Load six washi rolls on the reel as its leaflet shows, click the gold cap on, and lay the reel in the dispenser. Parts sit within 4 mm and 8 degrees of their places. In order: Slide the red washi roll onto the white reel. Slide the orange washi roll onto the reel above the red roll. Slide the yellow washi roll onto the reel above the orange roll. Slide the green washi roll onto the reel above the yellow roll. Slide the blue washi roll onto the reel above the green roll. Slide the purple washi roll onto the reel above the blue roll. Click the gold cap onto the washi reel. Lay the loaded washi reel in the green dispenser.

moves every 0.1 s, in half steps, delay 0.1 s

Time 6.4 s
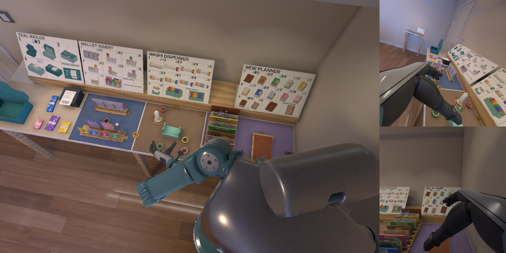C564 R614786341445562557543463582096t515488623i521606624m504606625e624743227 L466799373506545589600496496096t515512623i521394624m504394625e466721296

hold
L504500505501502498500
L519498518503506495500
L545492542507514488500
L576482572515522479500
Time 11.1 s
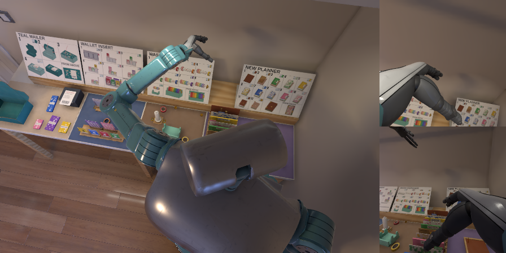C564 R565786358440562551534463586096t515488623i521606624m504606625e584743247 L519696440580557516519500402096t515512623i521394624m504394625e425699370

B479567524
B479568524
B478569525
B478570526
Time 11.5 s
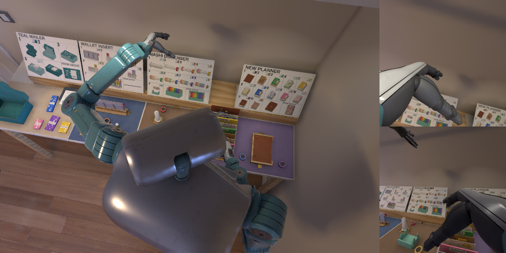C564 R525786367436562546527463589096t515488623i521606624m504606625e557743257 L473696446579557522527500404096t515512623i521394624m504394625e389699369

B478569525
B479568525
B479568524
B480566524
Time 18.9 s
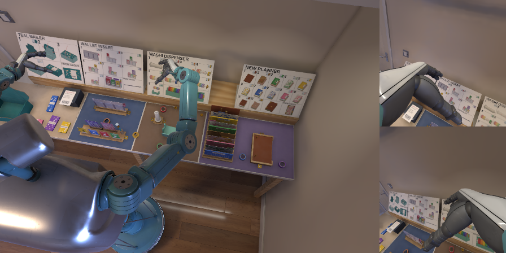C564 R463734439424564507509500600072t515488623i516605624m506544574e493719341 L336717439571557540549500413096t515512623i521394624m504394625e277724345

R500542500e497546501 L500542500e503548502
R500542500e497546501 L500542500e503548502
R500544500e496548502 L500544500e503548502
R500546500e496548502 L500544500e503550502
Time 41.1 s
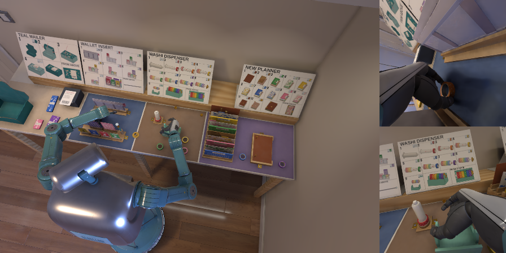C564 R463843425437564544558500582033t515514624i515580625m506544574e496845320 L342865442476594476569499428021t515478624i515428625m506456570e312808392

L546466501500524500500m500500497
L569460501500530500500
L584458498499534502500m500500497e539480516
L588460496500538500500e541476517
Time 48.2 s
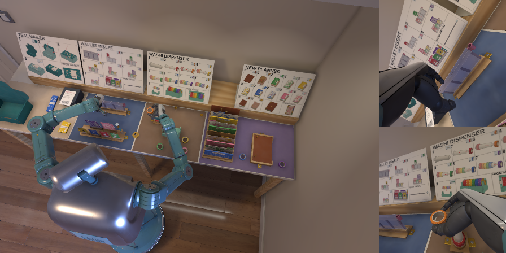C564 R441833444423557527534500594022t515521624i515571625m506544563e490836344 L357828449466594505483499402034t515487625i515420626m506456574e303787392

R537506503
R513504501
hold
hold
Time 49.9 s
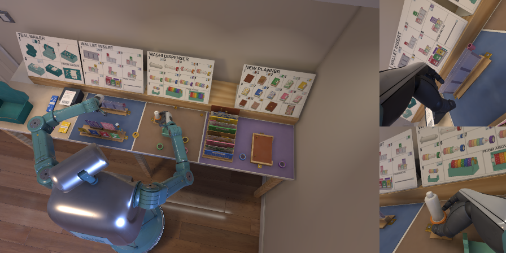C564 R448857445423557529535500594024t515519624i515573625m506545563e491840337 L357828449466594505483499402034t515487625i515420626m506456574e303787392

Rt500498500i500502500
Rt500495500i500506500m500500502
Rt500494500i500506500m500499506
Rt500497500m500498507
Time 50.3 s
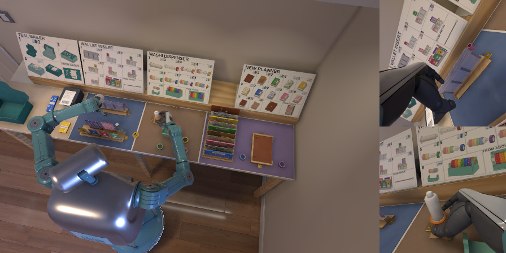C564 R448857445423557529535500594030t515515624i515577625m506545564e491840337 L357828449466594505483499402034t515487625i515420626m506456574e303787392

Rm500499507
R506496497500502500500m500500506
R517488491498504499500t501500500
R533478480498508499500
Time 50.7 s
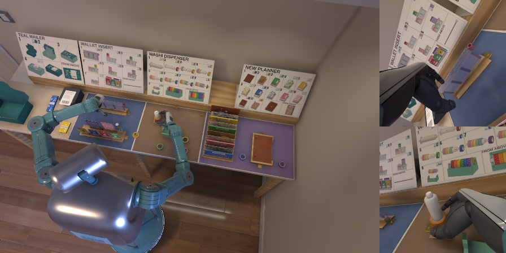C564 R449856444424557529536500593033t514513624i515580625m506543573e491840337 L357828449466594505483499402034t515487625i515420626m506456574e303787392

R549468464499512497500m500500501
R563466451499516497500
R570468439498516496500
R573476434497518498500
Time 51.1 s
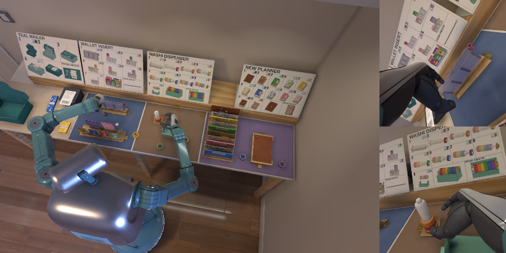C564 R460850436428559536545500590033t515513624i515580625m506543574e497840329 L357828449466594505483499402034t515487625i515420626m506456574e303787392

R575484430497518498500
R573496429498518496500
R573506429498518496500
R572516431498518496500
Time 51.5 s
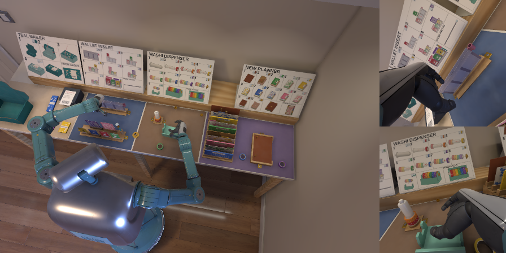C564 R476848422435562544556501583033t515513624i515580625m506543574e506838313 L357828449466594505483499402034t515487625i515420626m506456574e303787392

R574522432498518496500
R572524435499516497500
R567522440499516497500
R555518449497514498500
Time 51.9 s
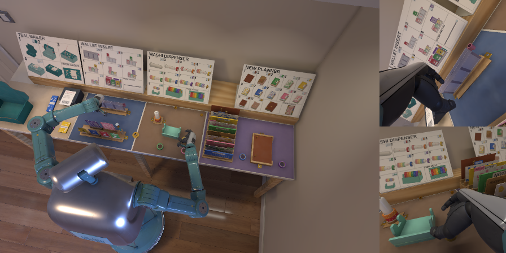C564 R491852408442563551566500575033t515513624i515580625m506543574e511834295 L357828449466594505483499402034t515487625i515420626m506456574e303787392

R540510463498510499500
R525504480498506499500
R511500493
hold
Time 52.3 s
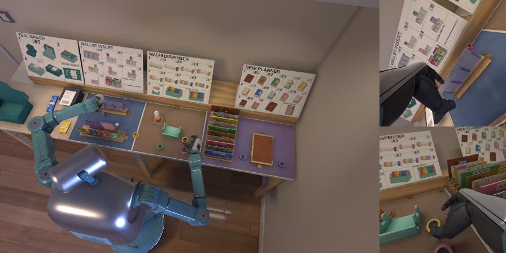C564 R499854402446565554571500570033t515513624i515580625m506543574e511831286 L357828449466594505483499402034t515487625i515420626m506456574e303787392

hold
R495514504
R490528510
R483540518
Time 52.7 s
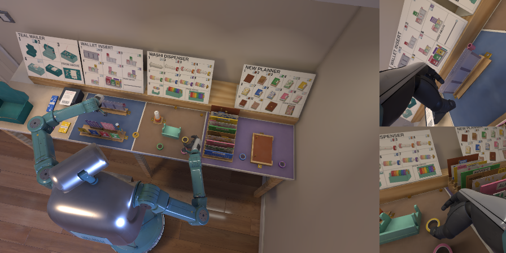C564 R498856402446565554571501570033t515513624i515580625m506543574e511832286 L357828449466594505483499402034t515487625i515420626m506456574e303787392

R479544520503500499500
R480542518
R485532514t500503500i501497500
R492518509t500505500i501495500
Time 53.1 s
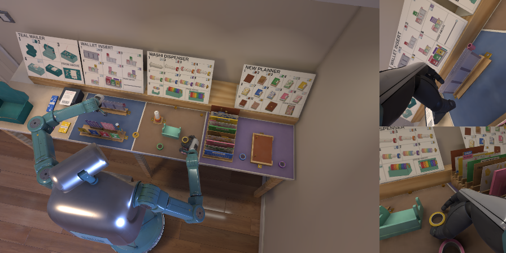C564 R495864406446564554571500571033t515513624i515580625m506543574e506838289 L357828449466594505483499402034t515487625i515420626m506456574e303787392

R496508502i500495500
Rt500504500i500495500
R500502500t500504500i500495500
Ri500495500
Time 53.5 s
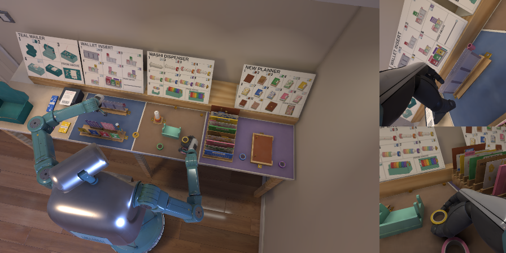C564 R494866407446564555571500570026t516518624i515575625m506543574e504840290 L357828449466594505483499402034t515487625i515420626m506456574e303787392

hold
Rt500510498i501490498m500500498
R500492500t500517497i502484496m500500497
R499476502500498500500t500515497i501486497m500500497e517486503
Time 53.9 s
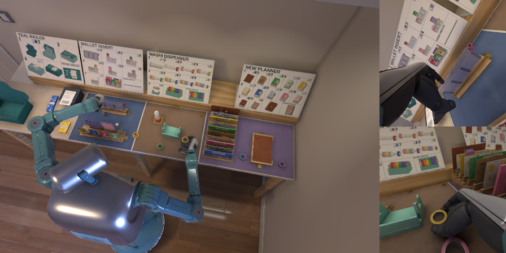C564 R494866407446564554571500570023t516519624i515572625m506543573e504840290 L357828449466594505483499402034t515487625i515420626m506456574e303787392

R493450508500494500500t500509499i501492499m500500497
R486426517500488500500t500507499i500495499m500500497
R472414532500482500500i501494499m500500497
R456418548500478500500m500500497
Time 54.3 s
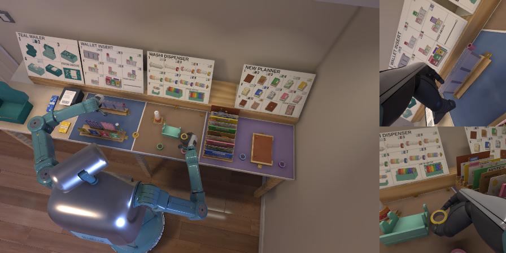C564 R492854409443564551567500574023t515520624i515572625m506543569e509835293 L357828449466594505483499402034t515487625i515420626m506456574e303787392

R443430559499476502500t500508498i501491498m500500497
R432442565499474502500t500510498i501489498m500500497
R422452566500474500500t501512498i501488498m500500497
R418458566500474500500t501515497i502487497m500501498
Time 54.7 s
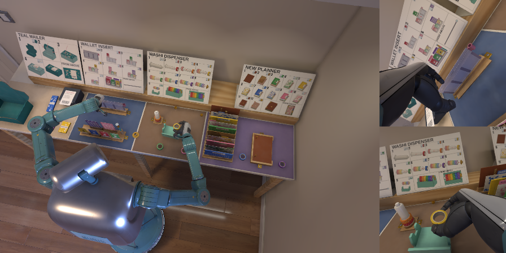C564 R479840421435564540552501585023t515520624i515572625m506543565e513831310 L357828449466594505483499402034t515487625i515420626m506456574e303787392

R415464566500476500500t501513498i502489498m500501498
R415474566500478500500t501510498i501490498
R417484567500480500500t501508499i501493499m500501499
R421494568502482501500t501510498i501491498
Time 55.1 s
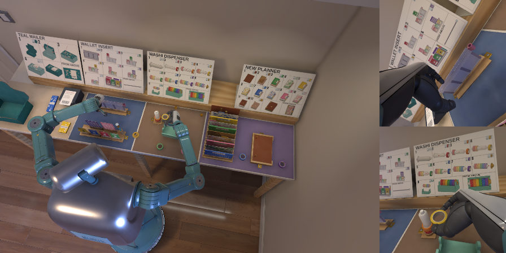C564 R463834433429565529539501592023t515520624i516571625m506544563e506831331 L357828449466594505483499402034t515487625i515420626m506456574e303787392

R434502559502486501500t501513498i501489498
R453508542500490500500t501514497i501487497
R473506523500492500500t501516497i501485496
R491504508t500510498i501490498
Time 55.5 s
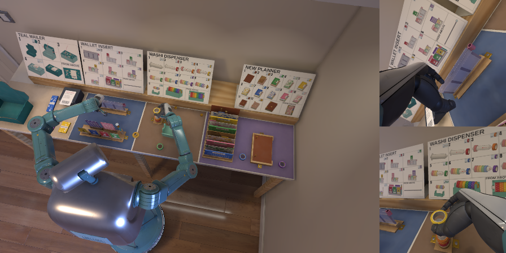C564 R448834445426565520527501596023t516520624i515572625m506545563e496830345 L357828449466594505483499402034t515487625i515420626m506456574e303787392

Rt500506499i501494499
hold
hold
R500510500
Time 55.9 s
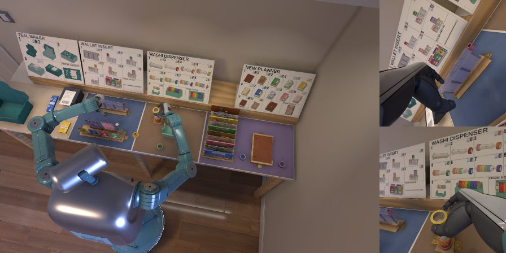C564 R447835445426564520526501596024t516519624i515572625m506545563e495830346 L357828449466594505483499402034t515487625i515420626m506456574e303787392

R499522497
R498532499
R500536500
R500550500
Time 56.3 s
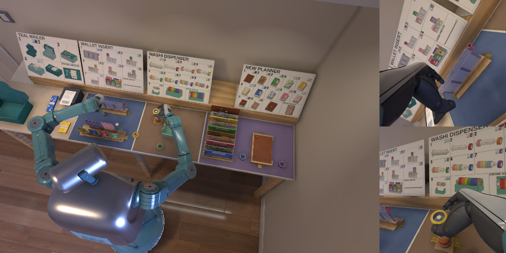C564 R447839445426564520526501596024t516519624i515572625m506545563e495832345 L357828449466594505483499402034t515487625i515420626m506456574e303787392

R500562500
R500558500
R500542500t500505499i500496499
R500524500t500502500i500498500
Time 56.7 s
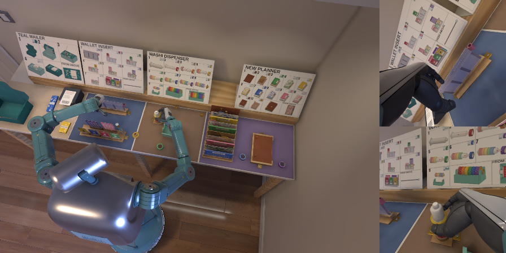C564 R447851445426564520526501596024t516519624i515572625m506545563e493835343 L357828449466594505483499402034t515487625i515420626m506456574e303787392

R500512500t500499500i500501500
Rt500499500
Rt500498500i500502500
Rt500498500i500502500
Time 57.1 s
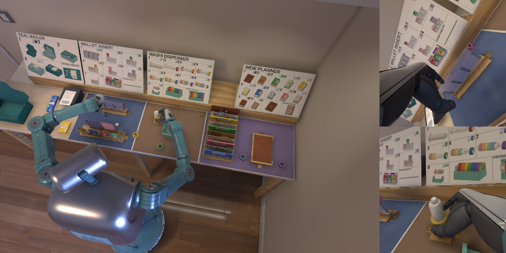C564 R447853445426564520526501596027t515518624i515574625m506545563e492836342 L357828449466594505483499402034t515487625i515420626m506456574e303787392

Rt500495500i500506500m500499502
Rt500497500m500499505
Rm500500506
Rm500500506
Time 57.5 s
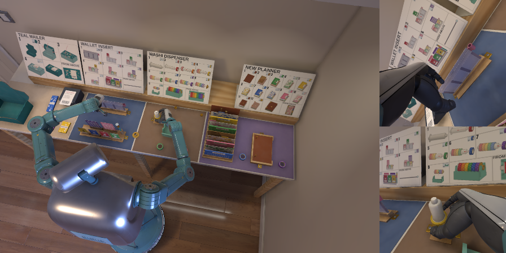C564 R447853445426564520526501596033t515514624i515579625m506544566e492836342 L357828449466594505483499402034t515487625i515420626m506456574e303787392

R506496497m500500506
R516488493m500499505
R531480479502496501500
R543478458501494503500
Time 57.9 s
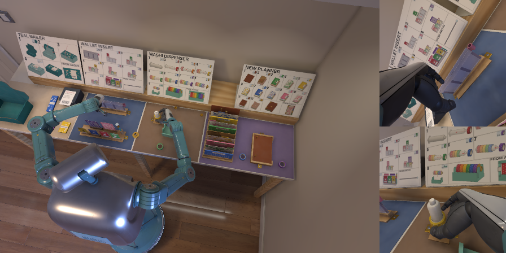C564 R449851444426564520526501596033t515514624i515580625m506544573e493836341 L357828449466594505483499402034t515487625i515420626m506456574e303787392

R547484435500494504500m500500501
R543492418500492504500
R534502409501490505500
R526510404501490505500
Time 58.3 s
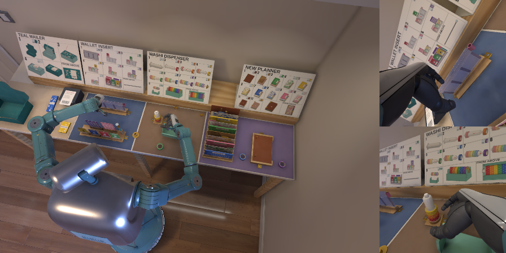C564 R459849430423562516521501598033t515514624i515580625m506544574e503835330 L357828449466594505483499402034t515487625i515420626m506456574e303787392

R518518402501490505500
R513524401500490504500
R512526408500490504500e530478413
R512524415500490504500
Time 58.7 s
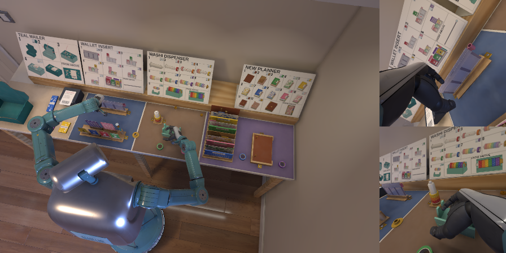C564 R462853409421560512515500599033t515514624i515580625m506544574e511834311 L357828449466594505483499402034t515487625i515420626m506456574e303787392

R513520429501492503500
R511514449501494503500
R508506470501496503500
hold
